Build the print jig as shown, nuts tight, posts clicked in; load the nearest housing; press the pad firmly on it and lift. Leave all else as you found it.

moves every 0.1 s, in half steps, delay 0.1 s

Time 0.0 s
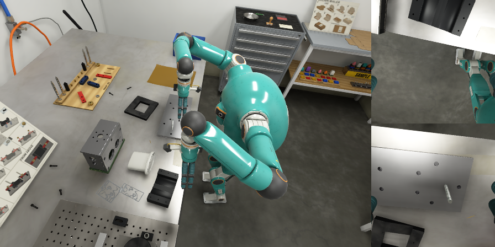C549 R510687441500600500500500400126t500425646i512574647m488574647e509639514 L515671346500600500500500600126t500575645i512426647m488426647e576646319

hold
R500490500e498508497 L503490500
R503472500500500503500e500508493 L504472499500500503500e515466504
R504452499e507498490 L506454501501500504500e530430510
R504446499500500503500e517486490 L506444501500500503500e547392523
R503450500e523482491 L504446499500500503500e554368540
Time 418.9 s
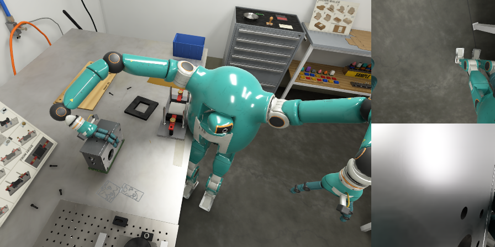C549 R431699384569571486569429485001t500526609i512544646m488545646e433636450 L616657311500600500413500550126t500575645i512426647m488426647e664608368

R498498501t500497502i500501500m500501500
R498498501500498500500t500496502i500502500m500502500
Rt500496503i500503500m500503500
R500496500499500498500t500476522i500512500m500512500
R498494501t500452530i500520500m500519500
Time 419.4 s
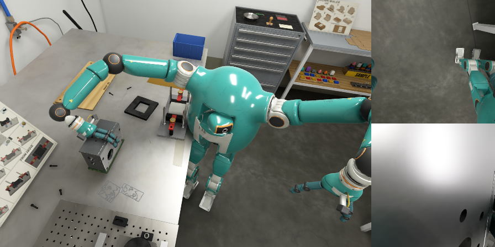C549 R430699384570570487569429485008t500523611i512547646m488548646e432637449 L616657311500600500413500550126t500575645i512426647m488426647e664608368

R498496501499500498500t500426528i500523500m500523500
R500496500499500498500t500421511i500514501m500513501
R500494500499500498500t500450504i500509500m500509500
R498492501498500497500t500476501i500503500m500503500
R497494502t500495502
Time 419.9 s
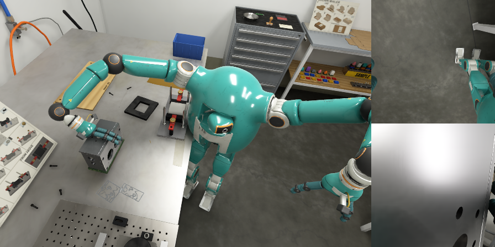C549 R430698385571569486567428486121t500434644i512573647m488572647e432637449 L616657311500600500413500550126t500575645i512426647m488426647e664608368

R496494501t500496501
R491490502500500507500
R487486502503498518500
R482482503505500526500e509462508
R481478504504500529500
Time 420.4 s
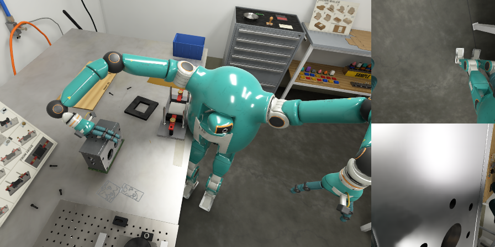C549 R428696385568572486571431486126t500426646i512574647m488574647e433635450 L616657311500600500413500550126t500575645i512426647m488426647e664608368

R481472504506500528500
R478466504506500525500
R478448504505500524500
R479432505505500524500i500499500m500499500
R479424505504500522500
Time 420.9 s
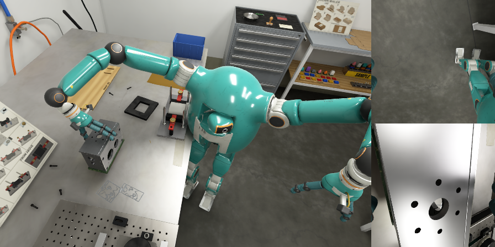C549 R422687386548587490586451483126t500426646i512574647m488574647e435625453 L616657311500600500413500550126t500575645i512426647m488426647e664608368

R479426505505500521500
R481434501504500519500
R486448501503500515500
R493470500
hold
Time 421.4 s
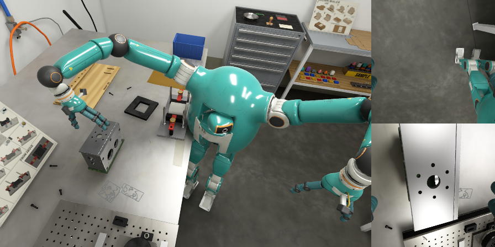C549 R416669387531595493593469481126t500426646i512573647m488573647e439617453 L616657311500600500413500550126t500575645i512426647m488426647e664608368

hold
hold
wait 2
R497502500
hold
hold
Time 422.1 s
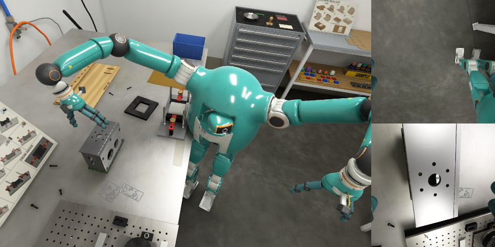C549 R416668387530595494593469481126t500426646i512573647m488573647e439617453 L616657311500600500413500550126t500575645i512426647m488426647e664608368

hold
hold
hold
hold
hold
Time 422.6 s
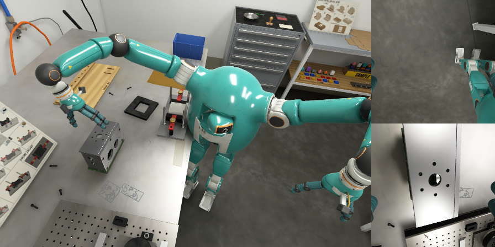C549 R416668387530595494593469481126t500426646i512573647m488573647e439617453 L616657311500600500413500550126t500575645i512426647m488426647e664608368

hold
hold
